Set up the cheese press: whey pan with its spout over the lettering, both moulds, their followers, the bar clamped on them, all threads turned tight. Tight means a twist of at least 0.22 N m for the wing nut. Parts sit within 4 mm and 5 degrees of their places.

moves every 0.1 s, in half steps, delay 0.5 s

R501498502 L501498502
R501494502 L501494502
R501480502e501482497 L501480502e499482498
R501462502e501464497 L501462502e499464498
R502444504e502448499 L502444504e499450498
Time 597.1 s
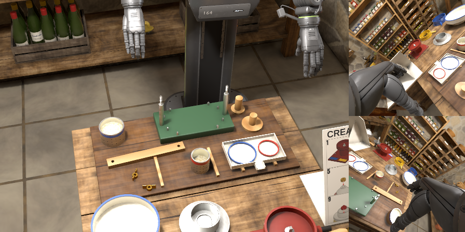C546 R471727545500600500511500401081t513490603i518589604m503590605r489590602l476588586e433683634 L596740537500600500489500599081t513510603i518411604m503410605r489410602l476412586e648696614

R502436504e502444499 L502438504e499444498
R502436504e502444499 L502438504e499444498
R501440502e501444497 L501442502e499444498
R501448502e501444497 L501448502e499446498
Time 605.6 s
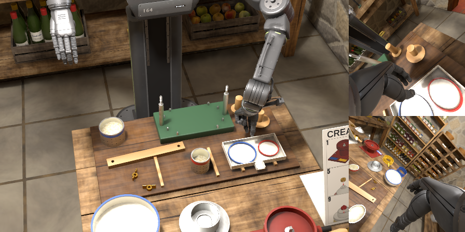C546 R426709517500600500522500402081t513490603i518589604m503590605r489590602l476588586e378665602 L560796519508593464520463409017t513475605i520446605m505446605r492466555l482467550e578716576

L501518502
hold
hold
hold
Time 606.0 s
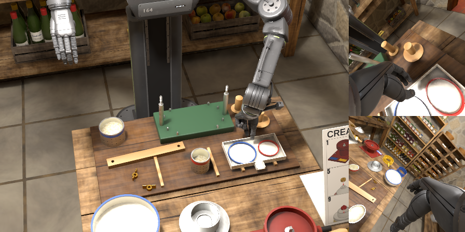C546 R427709517500600500522500402081t513490603i518589604m503590605r489590602l476588586e378666602 L561802519508593464520463409017t513475605i520446605m505446605r492466555l482467550e578718575

L499500503t500497500i500503500m500503500
L499502503t500494500i500506500m500505500
L499502503499498503500m500505500
L501500502t500495500i500506500m500506500
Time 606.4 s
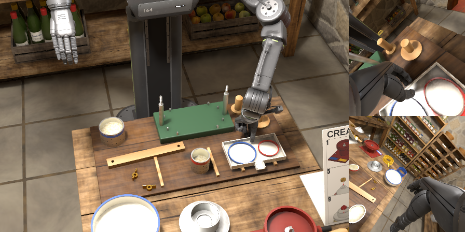C546 R426709517500600500522500402081t513490603i518589604m503590605r489590602l476588586e378665602 L561805519509593463520462409017t513475605i520446605m505446605r492466555l482467550e576720575

Lt500495500i500506500m500506500
L501498502500500500500t500495500i500506500m500506500
Li500503499m500502499
Lt501485494i498507497m499506496r500500499l500500499
Lt503474487i497512494m499511493r500500497l500500498
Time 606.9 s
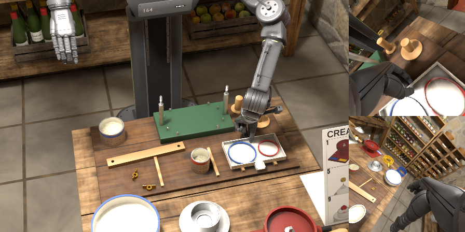C546 R426709517500600500522500402081t513490603i518589604m503590605r489590602l476588586e378665602 L560805519508593463521462410006t513470605i520451606m505451606r492466555l482467550e576721575

L501498504t505467481i496515492m498514492
L501492504m498513492l501500498
L501482504t504468482i496513492r500500498l501500498
L501470502r500500498
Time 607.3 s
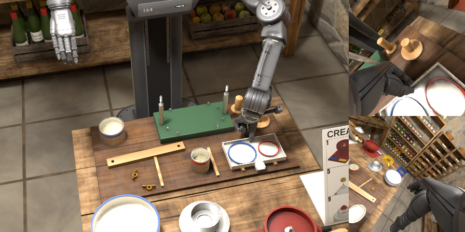C546 R426709517500600500522500402081t513490603i518589604m503590605r489590602l476588586e378665602 L560805518508593463521462410002t513469606i520456606m506455606r492466555l482467550e576721575

L501462502m498514492r500500498l500500498
L501462502
L501466502r500500498l500500498
hold
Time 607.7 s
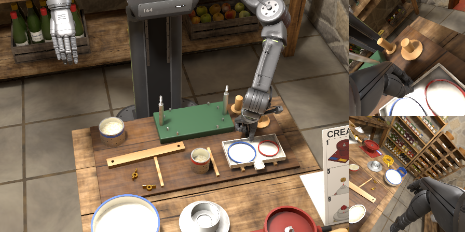C546 R427709517500600500522500402081t513490603i518589604m503590605r489590602l476588586e378665602 L560805519508593464521463410000t513467604i520457605m506455605r492466553l483467548e576721575

hold
Lr500499499l500499499
hold
hold
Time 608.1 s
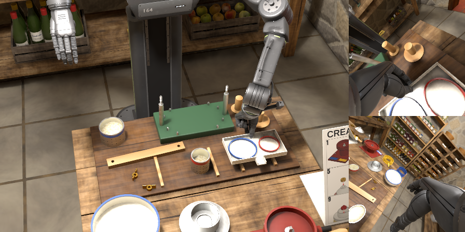C546 R426709517500600500522500402081t513490603i518589604m503590605r489590602l476588586e378665602 L560799519508593464521463410000t512467604i518456605m505455605r492467550l482467546e578718576

L499476503498490501500
L499450503498476501500r500499499l500499499
L499412503498454501500e516450510
L499380503500436500500e517434514
L497356503500424500500e516420518
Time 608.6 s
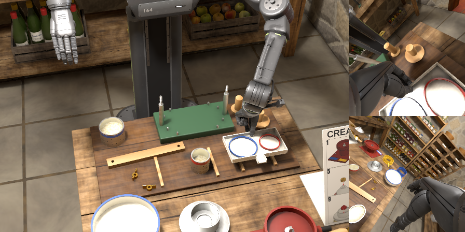C546 R427709517500600500522500402081t513490603i518589604m503590605r489590602l476588586e378665602 L561798519508593464521463410000t512467604i518456605m505455605r492466548l482466544e578716576

L496342501500416500500r499499499e509406522
L493344498501412502500e500408521
L486354494501408502500e493418519
L474380485501406502500e484440509
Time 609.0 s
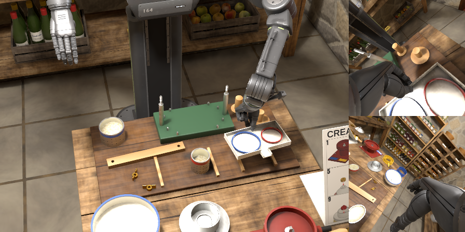C546 R427709517500600500522500402081t513490603i518589604m503590605r489590602l476588586e378666602 L560789519514593465536463414000t512467604i518456605m505455605r492465548l482465543e580713577

L461410477501406502500
L445446467499406503500
L435474460499406503500
L429494462499406503500
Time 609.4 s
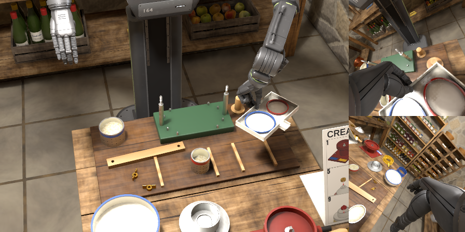C546 R427709517500600500522500402081t513490603i518589604m503590605r489590602l476588586e378665602 L560764518528593476571463441000t512467604i518456605m505455605r491464547l482465543e582698581

L427506467501406502500
L428510479498406501500e476500484
L428512491498406501500e484498490
L432512503496406501500e489490497
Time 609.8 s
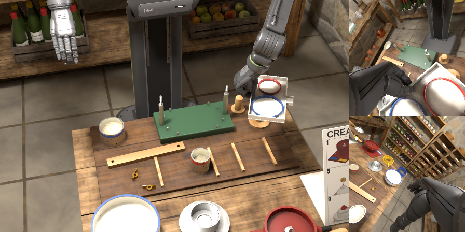C546 R427709517500600500522500402081t513490603i518589604m503590605r489590602l476588586e378666602 L553750514535593494593464487000t512467604i518456605m505455605r491464547l482465543e579689582

L433512515499406503500e488482502
L435512527499406503500e489476506
L439510538499406503500e488468508
L443512552499406503500e488466510
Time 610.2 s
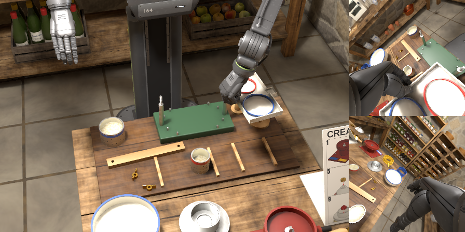C546 R426709517500600500522500402081t513490603i518589604m503590605r489590602l476588586e378666602 L541751509532594514586465537000t512467604i518456605m505455605r491464547l482465543e574688578

L445514559499406503500e483468507
L447536565499406503500e485488499
L453564563498412501500e479506486
L466602546498432501500t504470483i499514494e484546469
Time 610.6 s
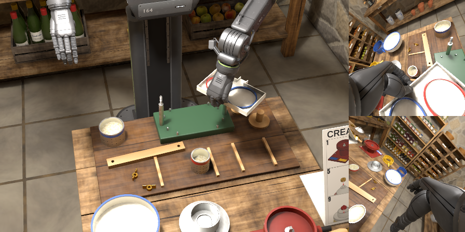C546 R426709517500600500522500402081t513490603i518589604m503590605r489590602l476588586e378666602 L529753512520594527555466576000t512467604i518456605m505455605r491464547l482465543e572686579

L481630527499454503500e487576460
L493646513501474502500e497606457
L500644506501484502500i500516492e494608462
L502618506501490502500e500600473
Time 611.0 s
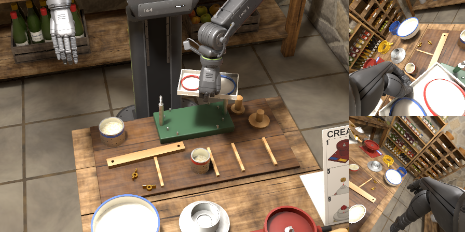C546 R426709517500600500522500402081t513490603i518589604m503590605r489590602l476588586e378665602 L519758522502595532508468594000t512467604i518456605m505455605r491464547l482465543e570680580

L501588504500492500500t503470483i499515493e501584483
L501550504i498510495m499515491
Li497507497
hold
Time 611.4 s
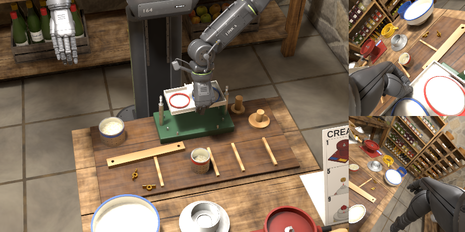C546 R426709517500600500522500402081t513490603i518589604m503590605r489590602l476588586e379665602 L516779526494595531483468593000t512466604i515456605m505456605r491464547l482465543e568690575

hold
Li496511495m500513492
hold
L499500503503500501500
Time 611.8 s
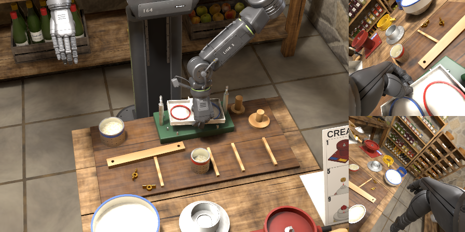C546 R426709517500600500522500402081t513490603i518589604m503590605r489590602l476588586e378665602 L515794526492595531479468593000t511467604i522457605m505455605r491464547l482465543e568704571

L497504503t505470483i498512494m499515491
L494506502
L497508503
L499510503502500499500i497510496m499514492
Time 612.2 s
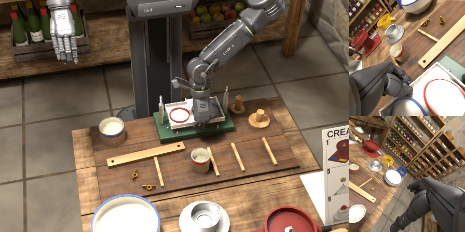C546 R426709517500600500522500402081t513490603i518589604m503590605r489590602l476588586e378665602 L516794526492595531479469593000t511467604i519456605m505455605r491464547l482465543e568705571

L501512502
L503512501
L503510503m498516491
L503510503
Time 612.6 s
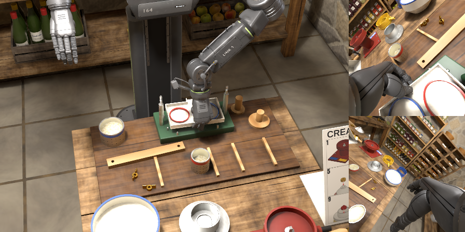C546 R426709517500600500522500402081t513490603i518589604m503590605r489590602l476588586e378665602 L515795526492595531479468592000t512467604i521457605m505455605r491464547l482465543e568706571

L501512504
L501514502
L501514502t505470483m499514492
L501498502
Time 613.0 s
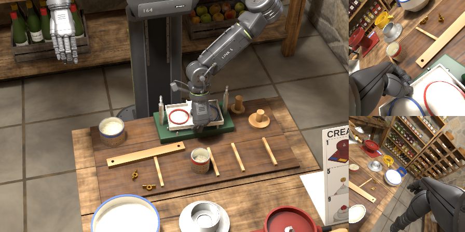C546 R426709517500600500522500402081t513490603i518589604m503590605r489590602l476588586e378665602 L515798526492595532479467592000t513467604i522457605m506455605r491464547l482465543e567708570

hold
L501498502
Li495511495m498514491
hold
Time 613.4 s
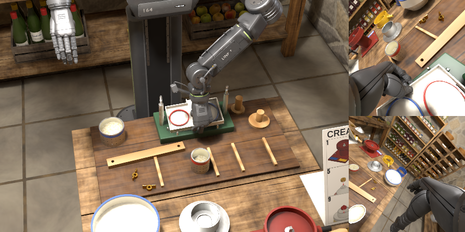C546 R426709517500600500522500402081t513490603i518589604m503590605r489590602l476588586e378665602 L515799526492594532479467592000t512467604i522457605m505456605r491464547l482465543e567709570

hold
L501488504t506469483i498513494m499514492
L503476503i498514493m500513492
L501468504
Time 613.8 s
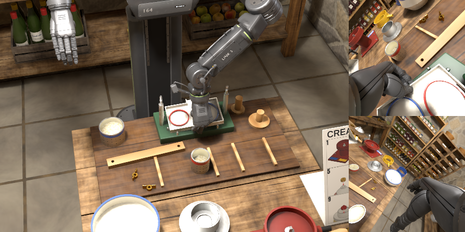C546 R426709516500600500522500402081t513490603i518589604m503590605r489590602l476588586e379665602 L515799526493594532479467592000t512467604i521457605m506456605r491464547l482465543e567709570

L501468502i496511495m499514492
L501476502i495507497
Li495509496
Li496513494
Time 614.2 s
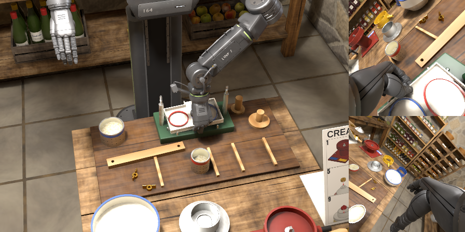C546 R426709517500600500522500402081t513490603i518589604m503590605r489590602l476588586e378666602 L515798526492594532479467592000t512467604i519456605m505456605r491464547l482465543e567709570

hold
Lt505470483i499516493
Li502517491
L501500502501502502500
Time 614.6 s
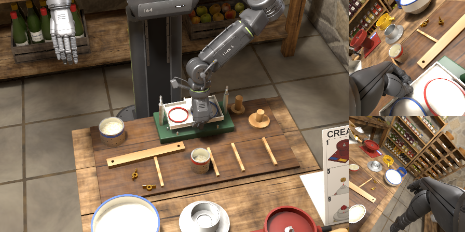C546 R426709517500600500522500402081t513490603i518589604m503590605r489590602l476588586e378665602 L515794526492595532479468592000t513466604i520455605m505456605r491464547l482465543e568706571

L501504504496506501500t501470483i498515493m499512493
L501508504494508502500i498513494
L501510504
L501512504t500469482i495509496m497515491
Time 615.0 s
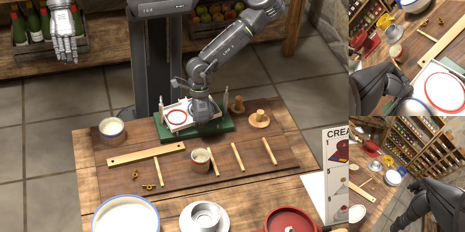C546 R426709517500600500522500402081t513490603i518589604m503590605r489590602l476588586e378665602 L515794526492595532479467592000t514466604i516455605m505456605r491464547l482465543e568706571

L501512504
L501510502
L501510502i496511495m499513492
L501510502
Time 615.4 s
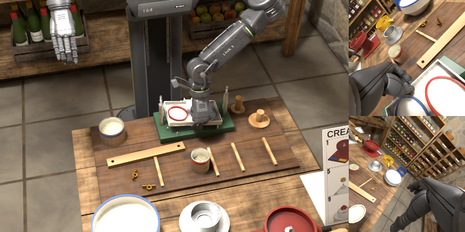C546 R426709517500600500522500402081t513490603i518589604m503590605r489590602l476588586e378665602 L515795526493595530482469594000t516467605i523457605m507456605r491464547l482465543e569707571

L501512504
L503512503i497513494m500512493
L503510503e495506497
L501496502e500502500
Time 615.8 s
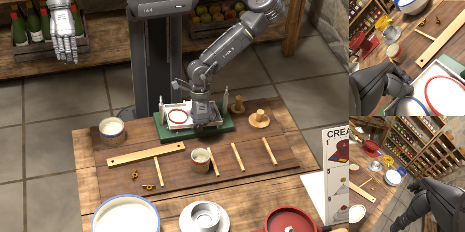C546 R426709517500600500522500402081t513490603i518589604m503590605r489590602l476588586e378665602 L515797526493595529483470594000t514467604i520456605m505456605r491464547l482465543e569708571

Lt500469482m497513492e500500500
hold
hold
hold
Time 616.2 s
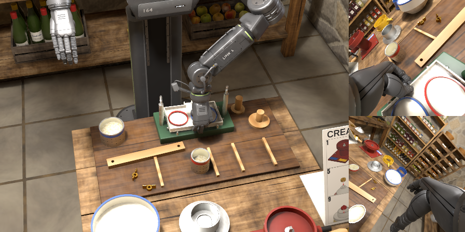C546 R426709517500600500522500402081t513490603i518589604m503590605r489590602l476588586e378665602 L515799526493595529483470594000t514467604i519456605m506456605r491464547l482465543e568710571

hold
L501488504
L501478504
L501470502
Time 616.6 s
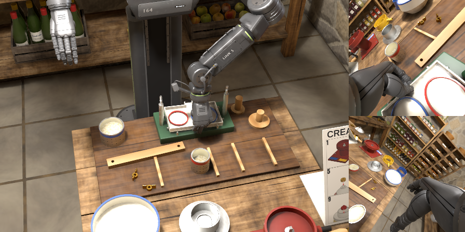C546 R426709516500600500522500402081t513490603i518589604m503590605r489590602l476588586e378665602 L515799526493595530483470594000t514467604i519456605m507456605r491464547l482465543e568710571

L503470501i498512495m497515492
L503478503
Li497510495m498514492
L501492502i495508496
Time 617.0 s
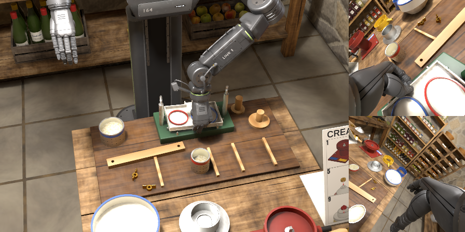C546 R426709517500600500522500402081t513490603i518589604m503590605r489590602l476588586e378665602 L515798526493595529483470594000t514467604i519456605m507455605r491464547l482465543e568709571

L501496502
Lt504469483i496510496m500513493
Li496512495m501512493
L501500502503498495500
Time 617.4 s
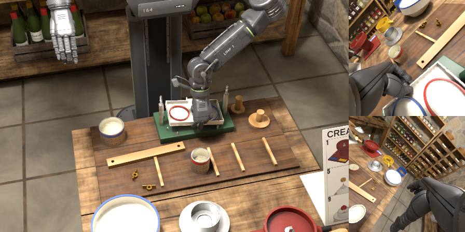C546 R426709517500600500522500402081t513490603i518589604m503590605r489590602l476588586e378665602 L515794526493595529483470594000t512467604i523457605m505456605r491464547l482465543e570707572

L498502501503496484500t503470483m499514492
L496506499502494480500i496513494m501512493e466510486
L496510501501496485500e480524490
L499512503
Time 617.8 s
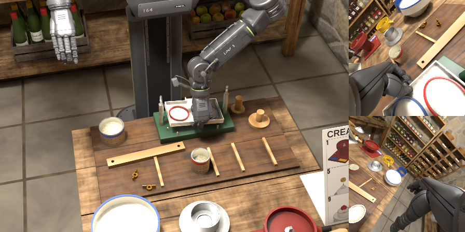C546 R426709517500600500522500402081t513490603i518589604m503590605r489590602l476588586e378665602 L515794526493595529483470594000t512466604i521456605m505455605r491464547l482465543e570707572

L501510504
L503512503
L501512502i497514493m501511494
L501512502
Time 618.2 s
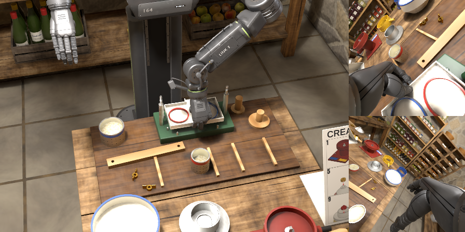C546 R426709517500600500522500402081t513490603i518589604m503590605r489590602l476588586e378665602 L515795526499595530478470593000t512466604i520455605m503456605r491464547l482465543e566707570

L501512502
L501512502i497513494m496514492
L501510502e502520499
L501508504
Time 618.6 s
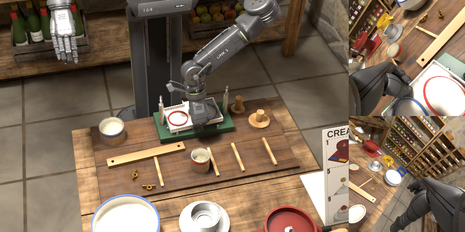C546 R427709517500600500522500402081t513490603i518589604m503590605r489590602l476588586e378665602 L515797526501595530477471593000t512466604i519455605m503456604r491464547l482465543e566710570

hold
Lt505469483m498513493
L501498502
hold
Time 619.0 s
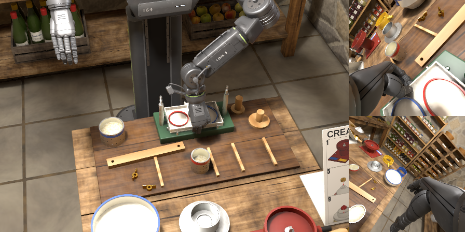C546 R426709517500600500522500402081t513490603i518589604m503590605r489590602l476588586e378665602 L514800526501595530477471593000t511466604i520456605m507455605r491464547l482465543e565712569

hold
hold
hold
hold
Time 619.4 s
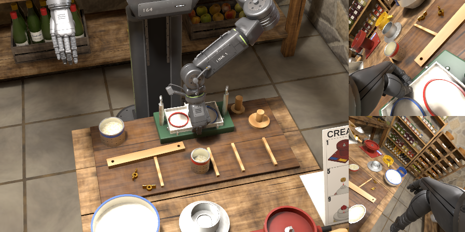C546 R426709517500600500522500402081t513490603i518589604m503590605r489590602l476588586e378665602 L514800526501595530477471593000t511467604i519457605m505456605r491464547l482465543e566714570

Lt506469482
Rt500498500i500503499m500501500
Rt500492496i500509495m500506497r500503499l500501499
Rt499486492i500514492m500510494r500508496l499506496
Rt498484489i500517488m500516489r500516489l499510493
Rt500487490i500514489m500512491r500517488l498515487
Ri500510491m500510492
Ri500506494r500506495
Ri500502497l499504495
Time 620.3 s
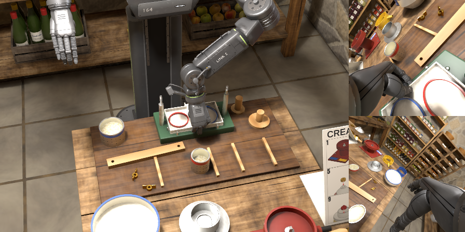C546 R426709517500600500522500402081t512484601i518594602m503593604r489592602l477588586e378665602 L514800526501595530477471593000t511467604i519457605m504456605r491464547l482465543e565714570

L503498503
R497504503i500499500
R482518504
R461546504503502501500l500501499e469540495 Lt507469482m500512494
